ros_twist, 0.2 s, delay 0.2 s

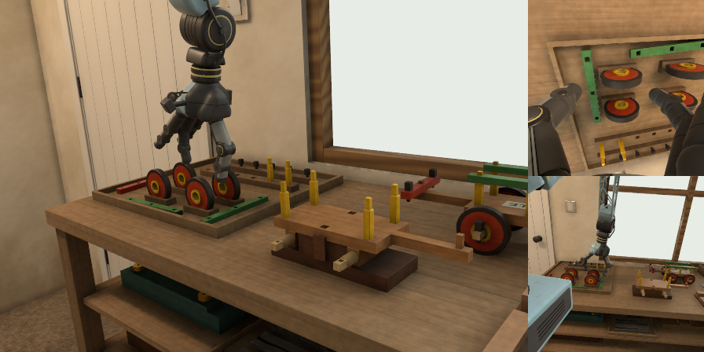R 649 -18 947, -3 19 -98, -6 98 19, 97, tips 0 -61 176, 30 123 158, 0 59 178, -30 123 158. Camera 123 -890 1181, 60 76 -26, 77 -63 -6

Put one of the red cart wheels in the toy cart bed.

twist: {linear: {x: 0.002, y: 0.016, z: -0.033}, angular: {x: -0.01, y: -0.02, z: -0.01}}
gripper: {position: 0.097}
thumb: {thumb_x: 0.000, thumb_y: 0.000, thumb_z: 0.000}
index: {index_x: 0.000, index_y: 0.000, index_z: 0.000}
middle: {middle_x: 0.000, middle_y: 0.000, middle_z: 0.000}
ring: {ring_x: 0.000, ring_y: 0.000, ring_z: 0.000}
